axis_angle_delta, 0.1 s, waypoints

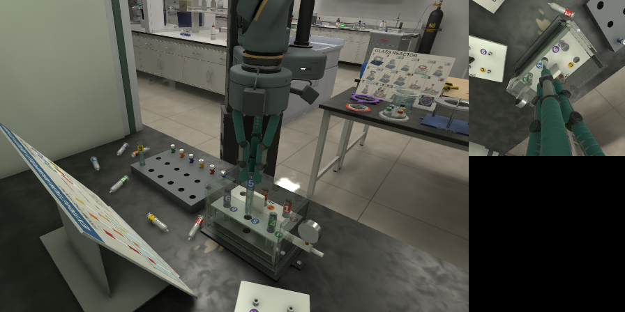R 610 -173 193, 0 0 -100, -79 -62 0, 15. Camera 1062 -300 485, -86 17 -48, 17 98 5

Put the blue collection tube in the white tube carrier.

position: -0.1 0.0 -1.8; gripper: 1.2
